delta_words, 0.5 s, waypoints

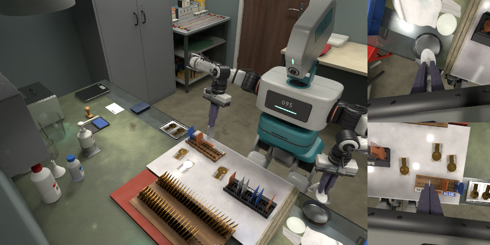R 113 741 965, -15 98 -14, -68 0 73, 1. L 534 835 638, 0 100 0, -96 0 27, 10. Base. Camera 942, -2 60 80, 100 3 0

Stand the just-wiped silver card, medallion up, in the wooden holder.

R down 66 away 1 close 1 L right 0 close 9 B500500500
